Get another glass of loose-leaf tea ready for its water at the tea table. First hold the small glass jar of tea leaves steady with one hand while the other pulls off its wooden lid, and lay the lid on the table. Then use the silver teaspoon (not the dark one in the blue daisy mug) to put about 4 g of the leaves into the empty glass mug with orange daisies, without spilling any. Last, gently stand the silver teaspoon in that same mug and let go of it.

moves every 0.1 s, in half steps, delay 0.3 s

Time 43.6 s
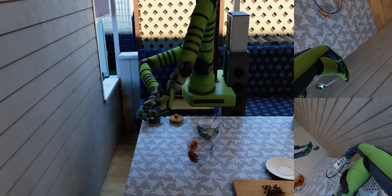C521 R503665613532531410407491463098t515485643i523597644m506598644e494633764 L493626553405532496469412534000t515464646i523453644m507450644e573517622

Rt500513501i500488500m500488500
Ri500488500m500488500
R502498501i500488500m500488500
Ri500499500m500503500
Rt500502498i500503500
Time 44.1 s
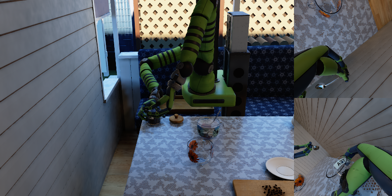C521 R503665613532531410407491463076t515496644i523586644m506587644e494633764 L493626553405532496469412534000t515464646i523453644m507450644e573517622

Rt501514505i499491499m500494499
Rt502521506i498476497m500482497
Rt502530505i498469495m500478496
Rt502529502m499484497
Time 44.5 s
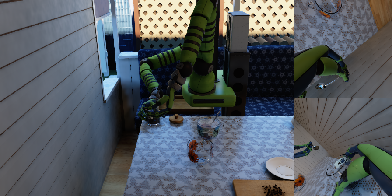C521 R503665613532531410407491463086t514490644i523591644m506592644e494633764 L493626553405532496469412534000t515464646i523453644m507450644e573517622

Ri498476496
Rm499485497
Rm500485497
hold
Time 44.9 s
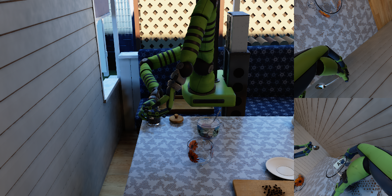C521 R503665613532531410407491463084t514488643i523586644m506587644e494633764 L493626553405532496469412534000t515464646i523453644m507450644e573517622

hold
R501494503
R501486503
R502474501502500501500t503534505i499474495m500484496
R501462498506500502500
R499450497512500502500
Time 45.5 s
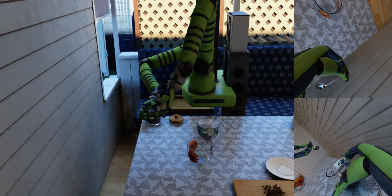C521 R503665613532531410407491463084t514488643i523587644m506588645e494633764 L493626553405532496469412534000t515464646i523453644m507450644e573517621

R500444496522500504500
R500442494532502506500 L502498501502500501500
R500442489542502507500t503535506i498473495m499482496 L502498501504500500500
R496446488548504508500 L501498503508500501500
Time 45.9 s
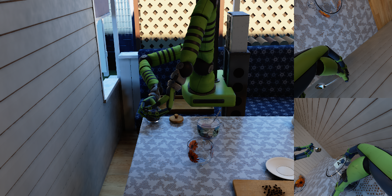C521 R503659612532535412407492463085t515489643i524588644m506589644e492618761 L493626553405532496469412534000t515464646i523453644m507450644e573517622

R495448485550504508500e583278412 L501496503510498502500
R494454487546506509500 L501496503510498502500
R496460488542506507500 L499494502511498500500
R495466490538508506500 L499496502509500499500
